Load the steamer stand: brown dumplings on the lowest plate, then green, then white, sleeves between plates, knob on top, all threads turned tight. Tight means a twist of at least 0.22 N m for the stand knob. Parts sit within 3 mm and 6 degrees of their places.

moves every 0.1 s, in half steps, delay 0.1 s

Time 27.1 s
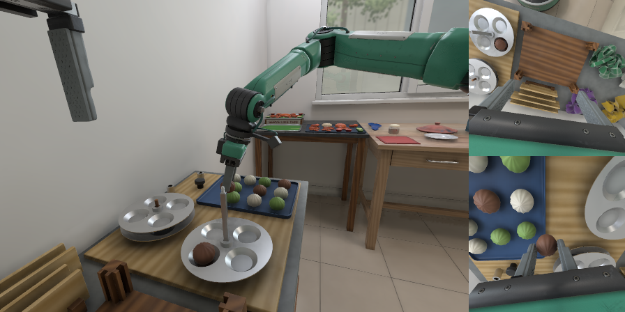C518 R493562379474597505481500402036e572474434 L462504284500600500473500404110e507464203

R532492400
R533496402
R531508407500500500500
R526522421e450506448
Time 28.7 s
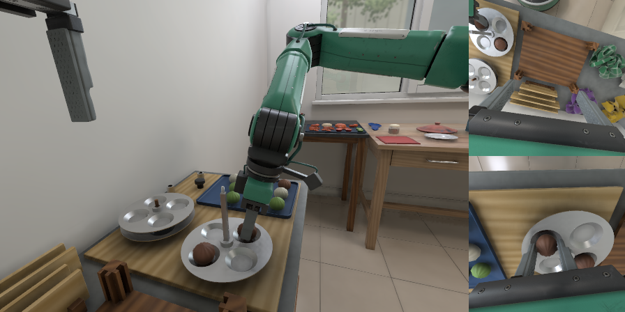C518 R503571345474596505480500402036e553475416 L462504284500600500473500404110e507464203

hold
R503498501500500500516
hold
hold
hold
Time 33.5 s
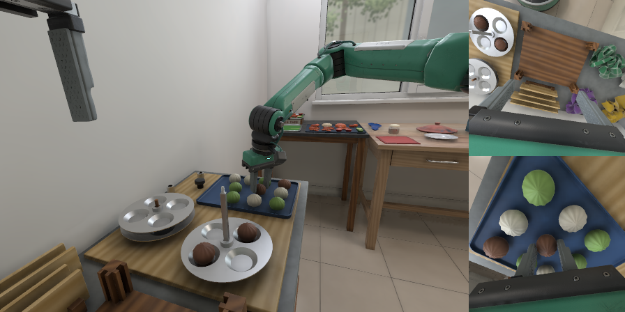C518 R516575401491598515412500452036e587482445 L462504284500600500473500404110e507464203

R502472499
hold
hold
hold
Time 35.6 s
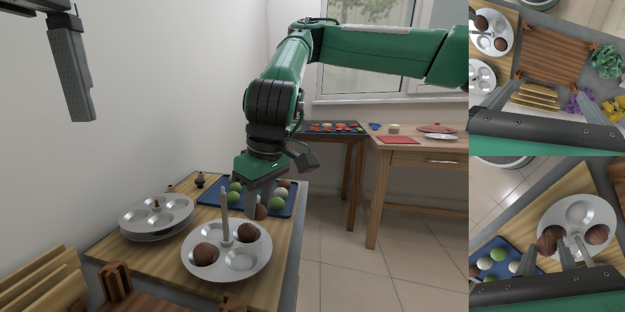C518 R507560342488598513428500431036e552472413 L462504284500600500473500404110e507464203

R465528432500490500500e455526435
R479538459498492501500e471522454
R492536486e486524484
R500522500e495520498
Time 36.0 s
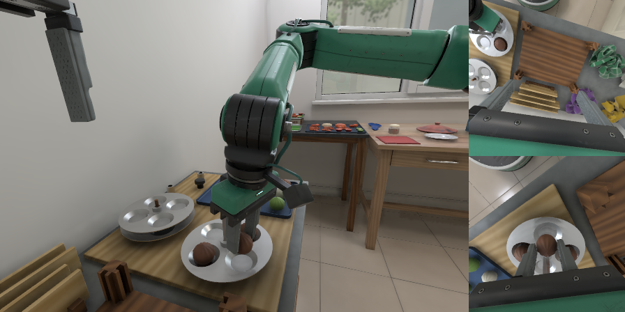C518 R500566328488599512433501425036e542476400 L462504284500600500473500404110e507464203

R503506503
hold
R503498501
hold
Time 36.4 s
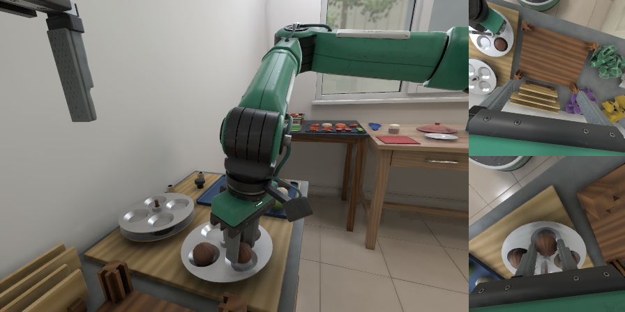C518 R499569328487599512434500425036e541479400 L462504284500600500473500404110e507464203

hold
R502498504
R502498505
hold
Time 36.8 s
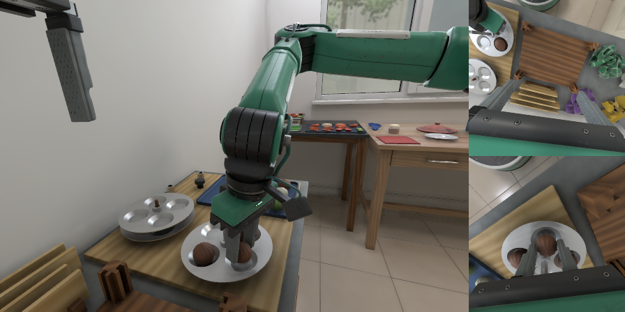C518 R499569328487599511434500425036e542479400 L462504284500600500473500404110e507464203

hold
hold
R504506498
R503512497
R504512498
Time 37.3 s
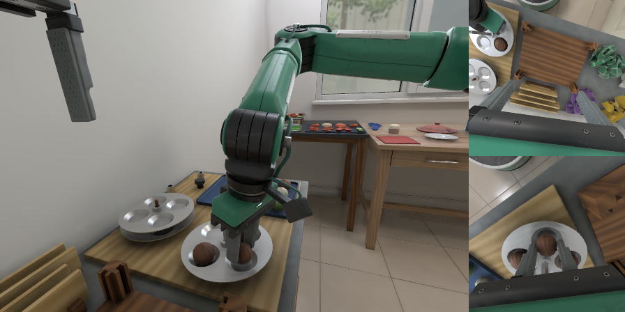C518 R500570328487599511434500425036e542479400 L462504284500600500473500404110e507464203

R503508501
hold
hold
hold
R503498501501500502516
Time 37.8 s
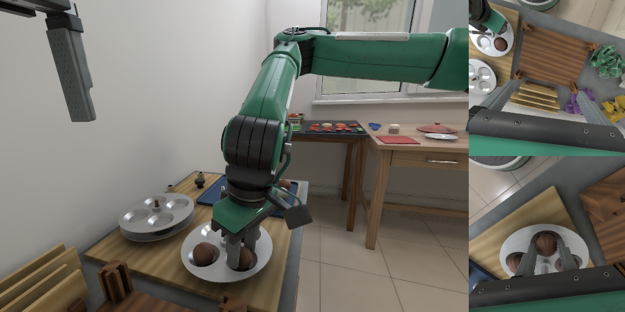C518 R500572328487599511434500425036e541480399 L462504284500600500473500404110e507464203

hold
hold
hold
R502484499
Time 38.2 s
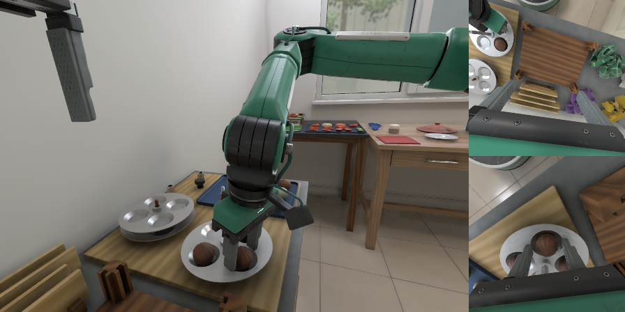C518 R500572328487598512434500425052e541480399 L462504284500600500473500404110e507464203

R502458499
R509436511499504498500
R525424531497512497500
R543436551497518497500
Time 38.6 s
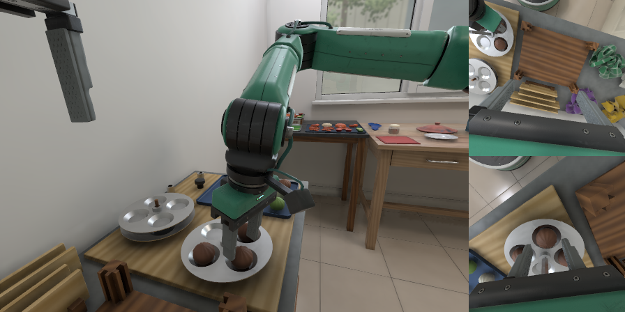C518 R500564328487598512433500426052e543476401 L462504284500600500473500404110e507464203

R556466571496520495500e551476569
R563492581496518495500
R563508588496518495500
R560514589496520495500
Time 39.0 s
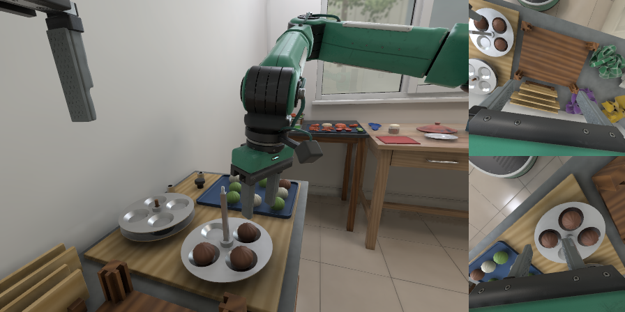C518 R511556342491599510424500436052e554470416 L462504284500600500473500404110e507464203

R556518591496520495500
R552518591497518497500e576514571
R548516592497518497500
R543516595497520497500
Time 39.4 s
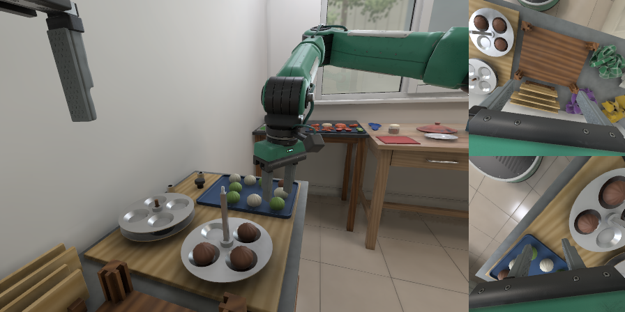C518 R524560364495600507414499449052e575474437 L462504284500600500473500404110e507464203

R536518596497520497500
R533516597497518497500e591524551
R529516599497518497500e590522543
R525514599495518498500e588520535
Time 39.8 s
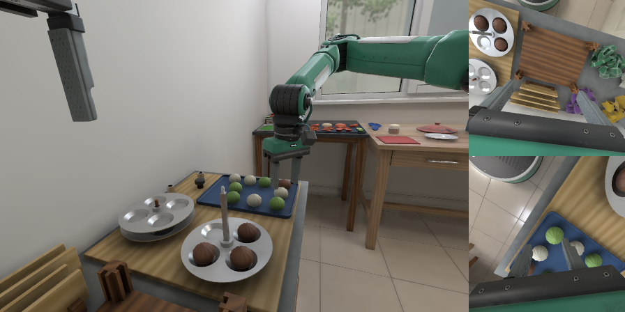C518 R532564385498600504408500461052e596480448 L462504284500600500473500404110e507464203

R520516598495520498500
R517514587497518499500
R513510569499512498500
R508504542499508498500
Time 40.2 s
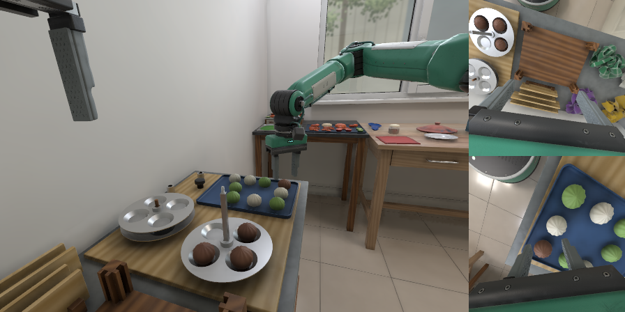C518 R536567404499600501404499473052e610484453 L462504284500600500473500404110e507464203

R504500518
R501498502
hold
hold
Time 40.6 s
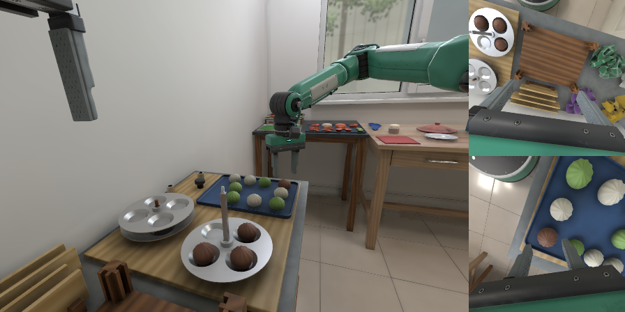C518 R537568410500600500403500476052e614485454 L462504284500600500473500404110e507464203

hold
hold
R500498496
hold
hold
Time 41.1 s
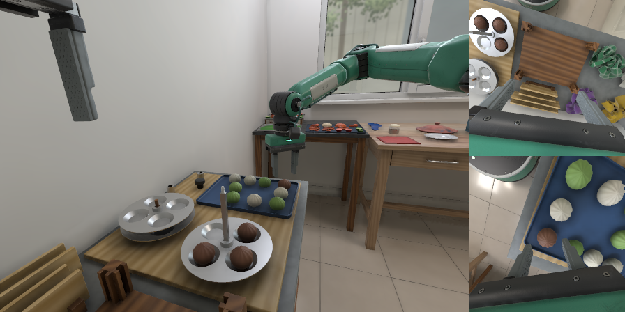C518 R537568409500600500403500476052e614485454 L462504284500600500473500404110e507464203

R501496497
hold
R501502497
R502520499
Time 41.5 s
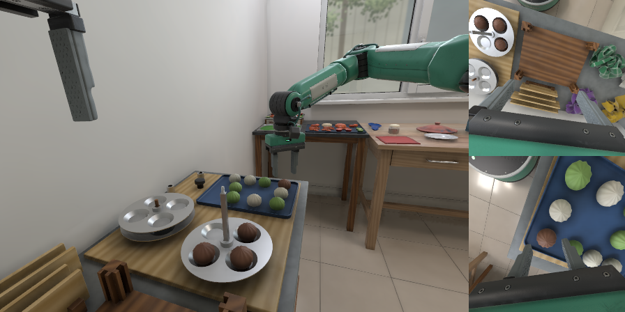C518 R537568409500600500403500476052e614485454 L462504284500600500473500404110e507464203

R502538499
R504540498
R501532497
R501516497
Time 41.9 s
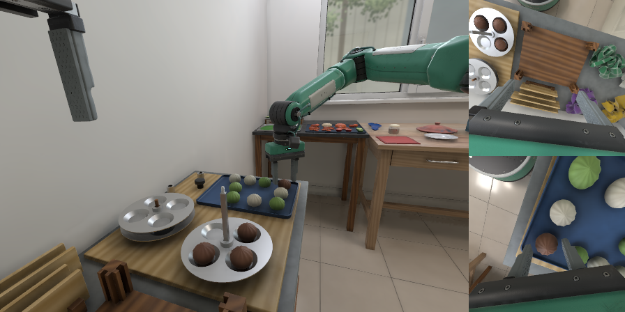C518 R537576409500600500403500476052e611488453 L462504284500600500473500404110e507464203

R502504499
hold
R504498498500500500483
hold
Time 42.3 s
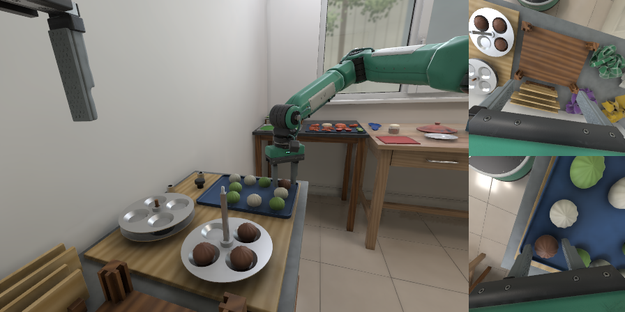C518 R537577409500600500403500476049e611488453 L462504284500600500473500404110e507464203

hold
hold
hold
R501492497
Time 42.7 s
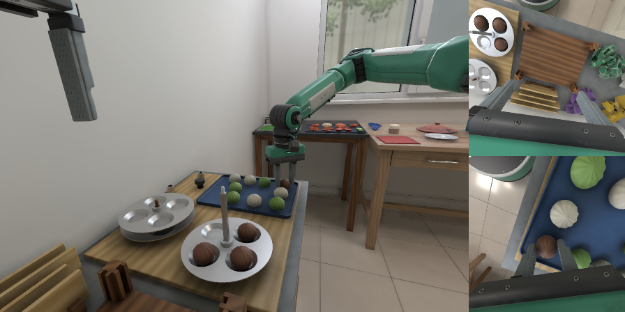C518 R537577409500600500403500476036e611488453 L462504284500600500473500404110e507464203

R501486497
R502472499
R502464499
R502472499
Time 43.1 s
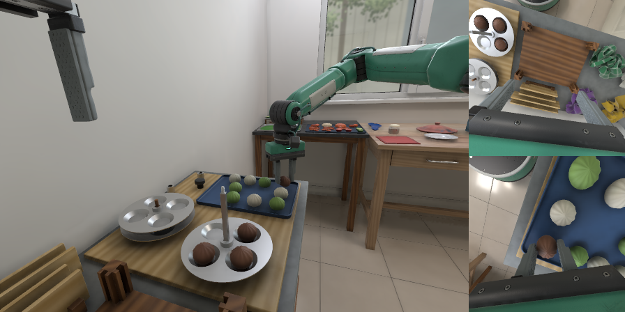C518 R537572409500600500403500476036e613487454 L462504284500600500473500404110e507464203

hold
hold
hold
hold
R492478488501502502500
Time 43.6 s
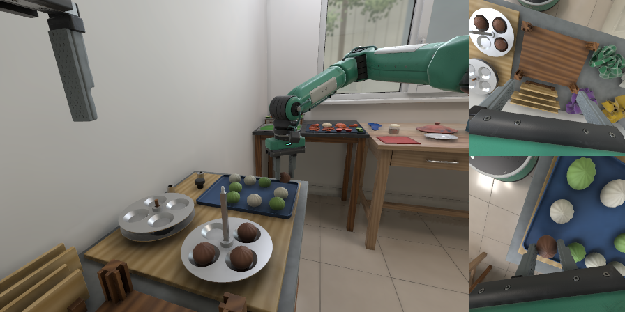C518 R537571409500600500403500476036e613487454 L462504284500600500473500404110e507464203

R482458475
R463460451500504500500
R445476431500506500500
R435488419500506500500e394478464
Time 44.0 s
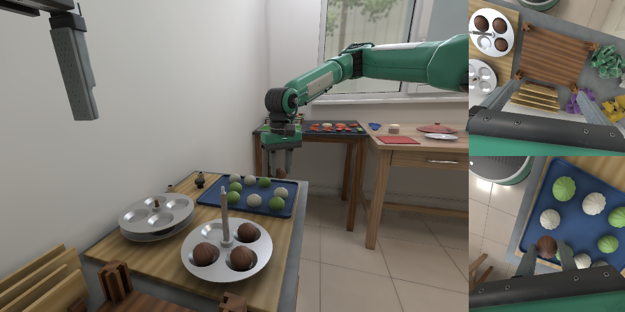C518 R529564400500600500402500479036e602483451 L463504284500600500473500404110e507464203

R437492419500506500500e395480457
R437492419500506500500e400486453
R438492420500506500500e405492449
R437492419498506501500e409494444
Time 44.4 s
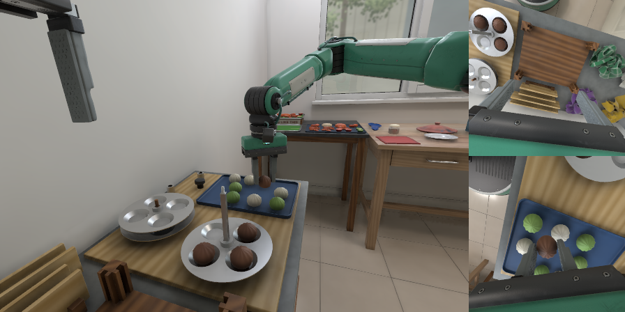C518 R515563383501600501401501484036e581479441 L462504284500600500473500404110e507464203

R437492419499506503500e415496442
R437492419501506502500e416496435
R436492421500506500500
R436492421498506501500
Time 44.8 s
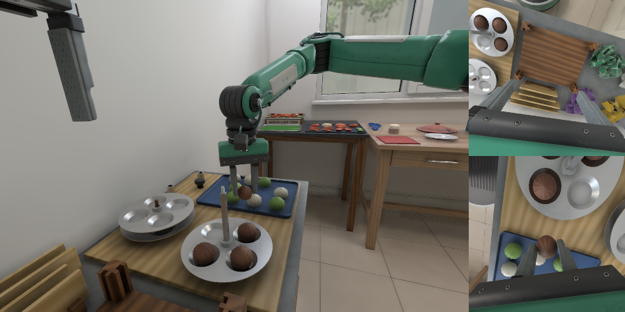C518 R500562365500600500401501489036e563478428 L462504284500600500473500404110e507464203

R439496422499506503500
R444508429501504502500
R452522438501504502500
R472534462
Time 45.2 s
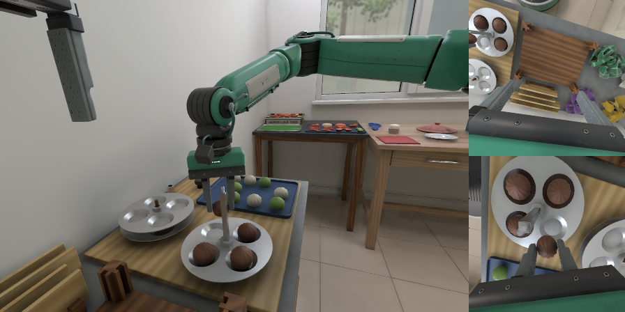C518 R487564350500600501400500493036e549481413 L462504284500600500473500404110e507464203

R490536487498502501500
R500522500
R503506503
R503498501501500502500
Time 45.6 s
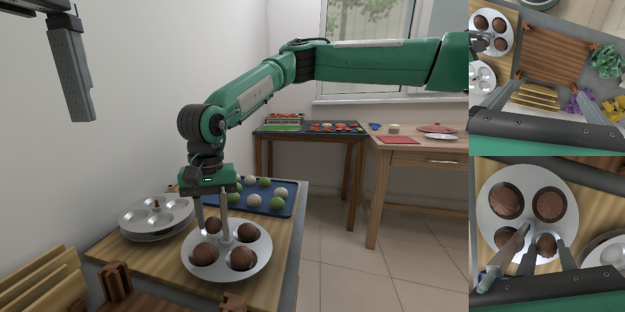C518 R486569348500600500400500493036e547485411 L462504284500600500473500404110e507464203

hold
R503498501
R504506505e499498498
R503512507e496506495
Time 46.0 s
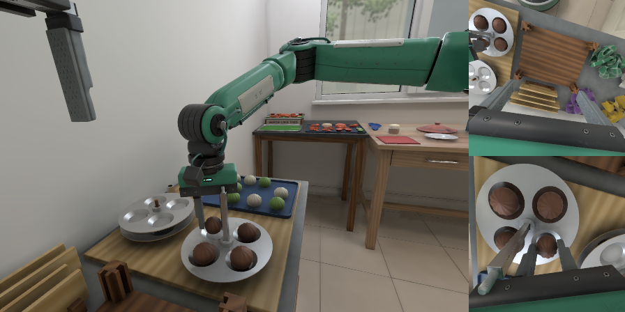C518 R486570348500600500400500494036e547484411 L462504284500600500473500404110e507464203

R502512504e497510497
R503510501
hold
hold
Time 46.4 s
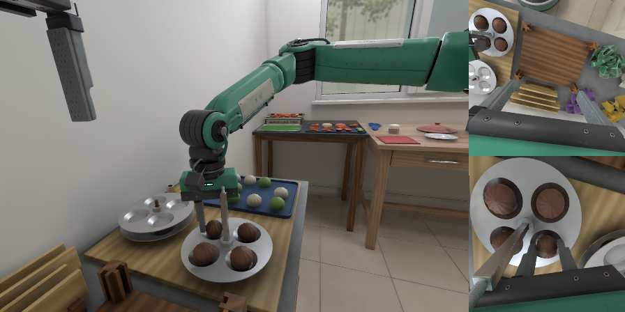C518 R486572349500600500400500493036e547485411 L462504284500600500473500404110e507464203

hold
hold
hold
R503498503
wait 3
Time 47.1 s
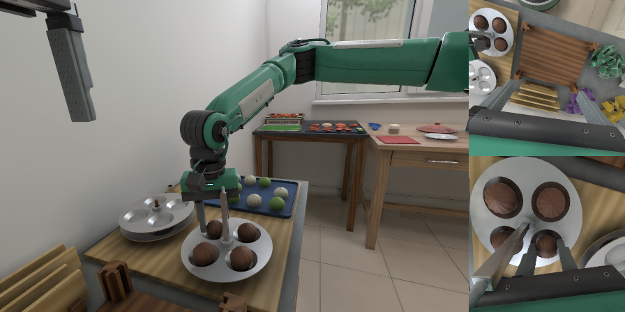C518 R486572349500600500400500493036e547485412 L462504284500600500473500404110e507464203

R502498499500500500516
hold
hold
R503498501
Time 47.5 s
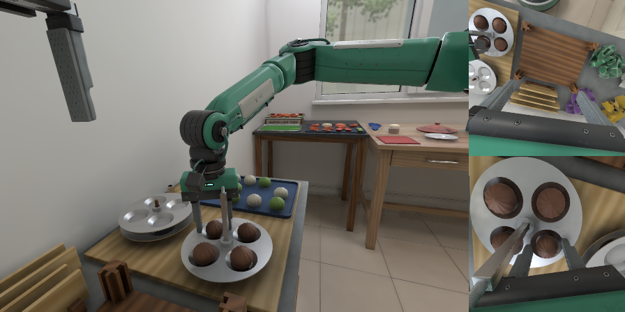C518 R486572349500600500400500493052e547485412 L462504284500600500473500404110e507464203

R502484504498502501500
R500458509496506500500
R494450531491512500500
R486464566485520500500
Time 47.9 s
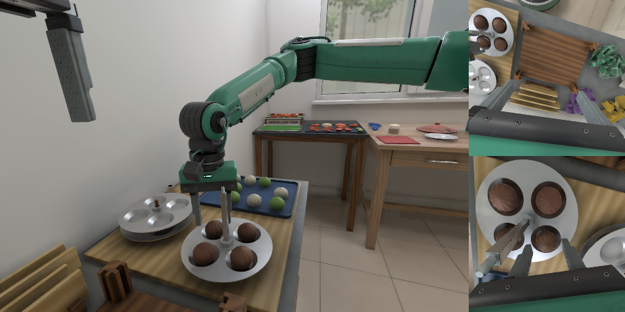C518 R485566350500600498400500497052e549484413 L462504284500600500473500404110e507464203

R478484593480524500488
R474498604478526501500
R473504602479526503500
R474504599480526505500e541526543
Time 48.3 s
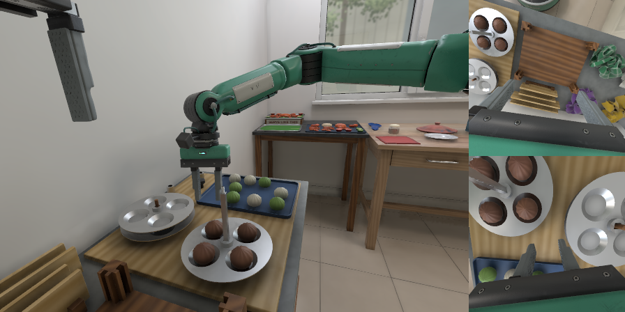C518 R481564370497599484401500515040e558486425 L462504284500600500473500404110e507464203

R474502599480526505500e538522536
R475504601481526506500
R475504601481526506500
R475504601482526508500
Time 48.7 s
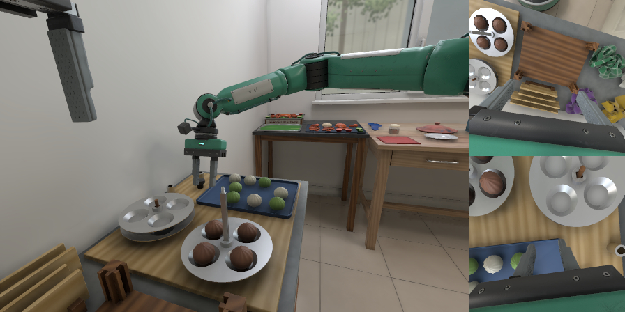C518 R474565395488594469407500536040e569493435 L462504284500600500473500404110e507464203

R473504602483526510500
R473504602483528510500
R473504602483528510500
R473504600483526512500
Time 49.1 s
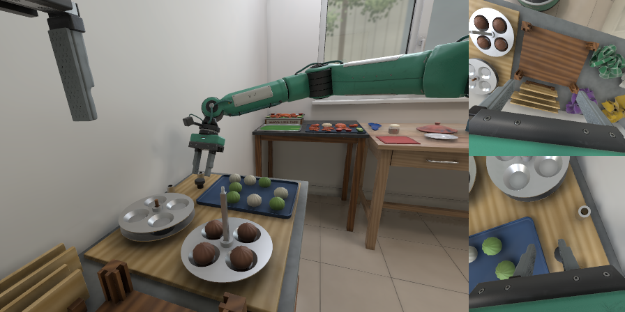C518 R469566415476589461415500552040e574498439 L462504284500600500473500404110e507464203

R477502589485524511500
R484502571489520509500
R489500544494512507500
R497498517
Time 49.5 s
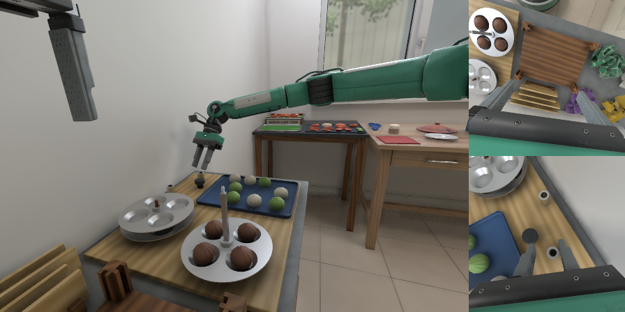C518 R465568434462582457425500566040e576505439 L462504285500600500473500404110e507464203

R500496500
R501496497500500500500
hold
hold
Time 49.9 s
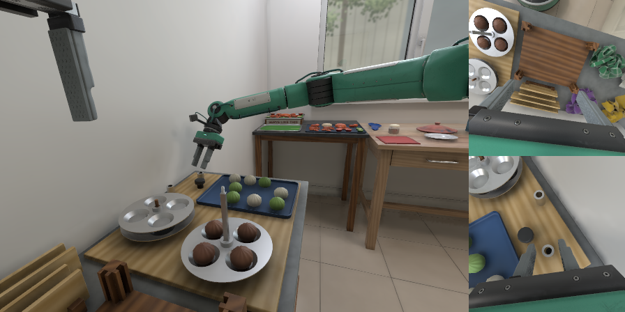C518 R464567435462582457425500566040e576505439 L462504284500600500473500404110e507464203

R503518497e491506491
R502538495e490516487
R502542495e485522487
R501532497
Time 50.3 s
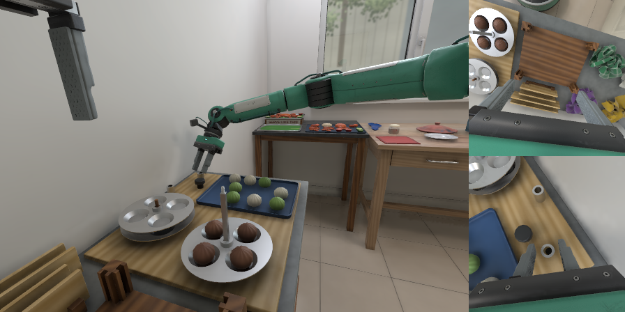C518 R464574434462582457425500566040e575508438 L462504284500600500473500404110e507464203

R501514497
R504502498
hold
R504498498500500500460
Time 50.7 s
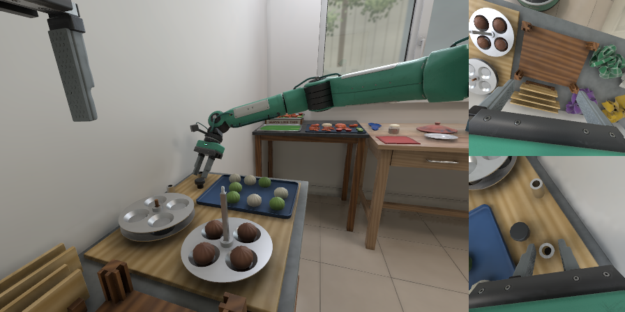C518 R465576434462582457425500566040e574509438 L462504284500600500473500404110e507464203

R501498497
hold
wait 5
R503496497
R502496495
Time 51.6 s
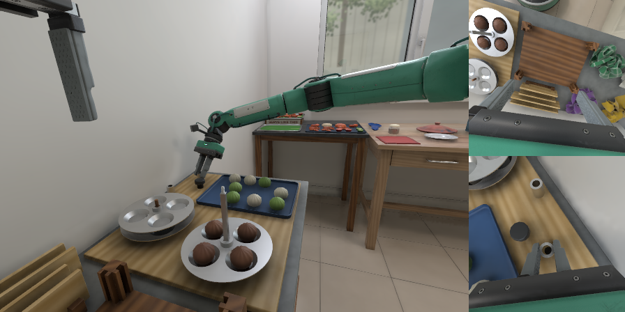C518 R464576434462582457425500566023e574509438 L462504284500600500473500404110e507464203

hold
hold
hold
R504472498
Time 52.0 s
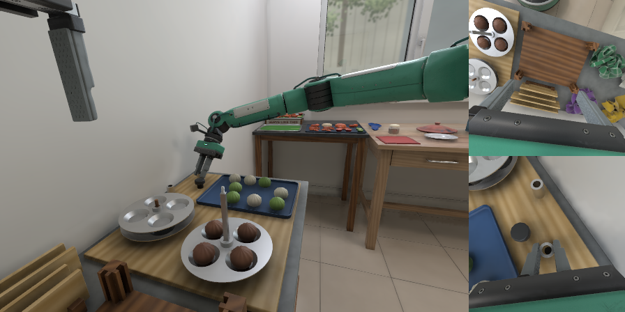C518 R464576434462582457425500566023e574509438 L462504284500600500473500404110e507464203

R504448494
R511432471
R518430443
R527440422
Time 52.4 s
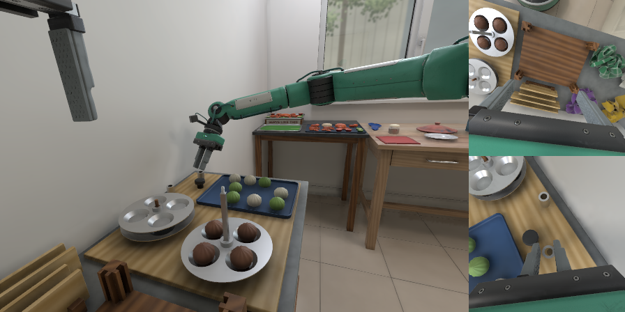C518 R466564428462582457425500566018e579502441 L462504284500600500473500404110e507464203

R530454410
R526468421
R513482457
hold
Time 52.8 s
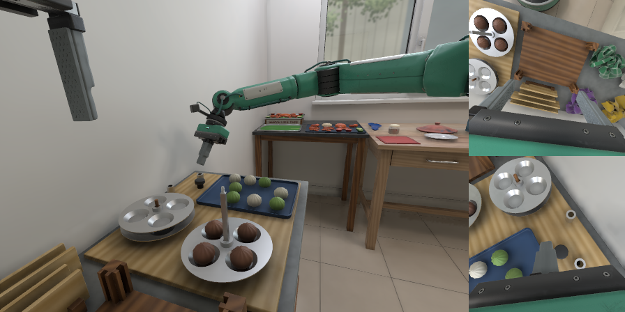C518 R470557413462582457425499566000e583498444 L462504284500600500473500404110e507464203

R502500499
R501494502500498500540
R498480510500494500500
R494476525500490500500
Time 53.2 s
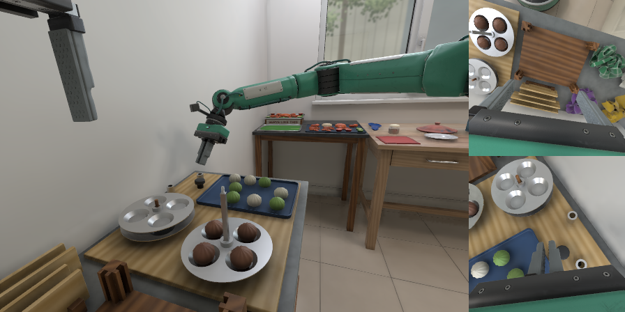C518 R470556414463582457424500565018e583497444 L462504285500600500473500404110e507464203

R486498548500484500500
R480524564500478500500
R477544565500476500500
R481552555500478500500
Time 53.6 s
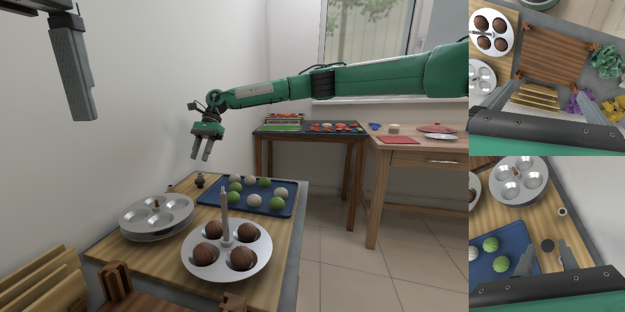C518 R466559427470582451415500552040e574502439 L462504284500600500473500404110e507464203

R491548533501484502500
R499536513501488502500
R502516504
R502504499
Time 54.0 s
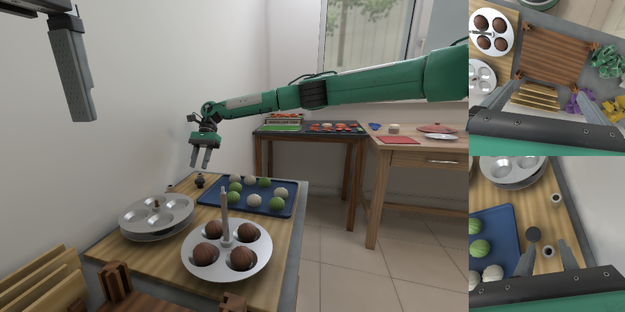C518 R465568431475581448410500544040e567508433 L462504284500600500473500404110e507464203

hold
hold
R503518497
R505536496
R505538496
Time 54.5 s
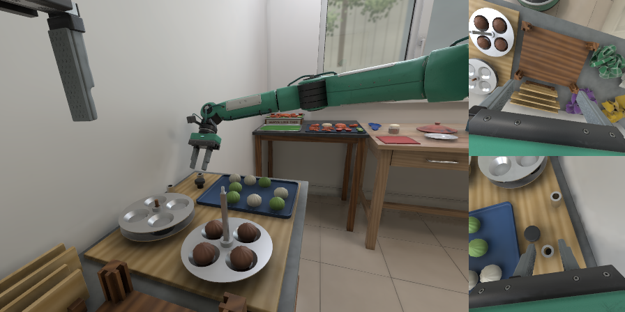C518 R465571431475582448410500544040e567510432 L462504284500600500473500404110e507464203

R504530498
R502516499
hold
hold
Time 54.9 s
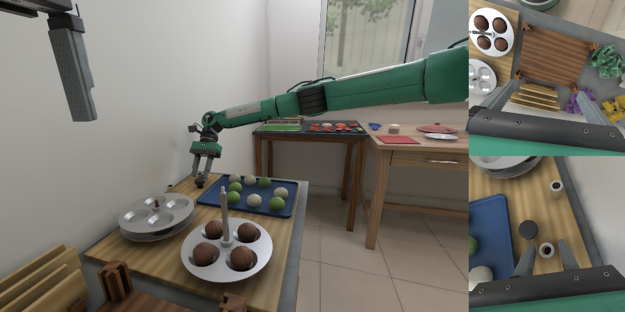C518 R465576431474582448410500544040e566512431 L462504284500600500473500404110e507464203

R504496498500500500460
hold
hold
R503498497
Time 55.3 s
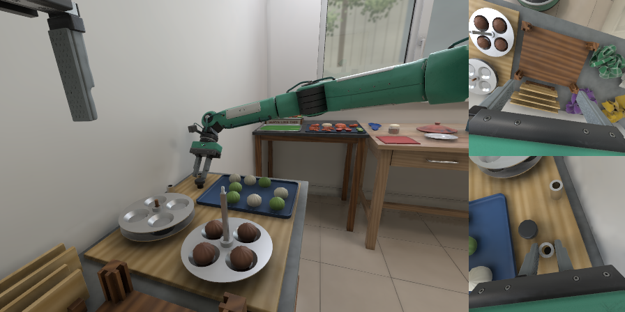C518 R465576431475582448410500544024e566512431 L462504284500600500473500404110e507464203

hold
hold
R504474498
R504448494
R508422479
